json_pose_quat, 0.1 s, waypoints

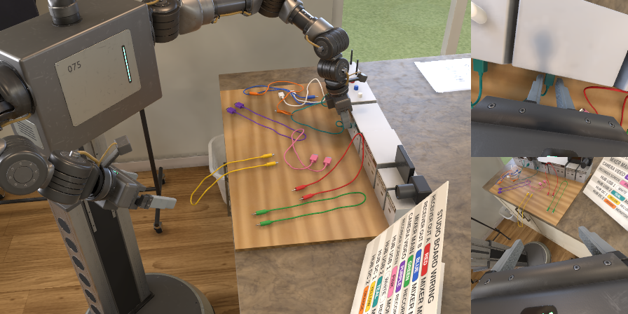R 432 -145 357, 4 75 -66, 100 -6 0, 110. L 443 661 74, 19 18 -97, 68 -73 0, 25. Base. Camera 1078 -603 1028, -52 59 -62, 77 63 -6
{"right": {"position": [0.432, -0.145, 0.357], "rotation": [0.283, -0.664, -0.624, -0.299], "gripper": 0.110}, "left": {"position": [0.443, 0.661, 0.074], "rotation": [0.048, -0.922, -0.365, -0.121], "gripper": 0.025}, "base": [0.000, 0.000, 0.000]}

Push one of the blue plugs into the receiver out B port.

{"right": {"rotation": [0.282, -0.667, -0.621, -0.301]}, "left": {"position": [0.434, 0.655, 0.101], "rotation": [0.048, -0.922, -0.366, -0.120], "gripper": 0.028}, "base": [0.001, 0.000, 0.000]}
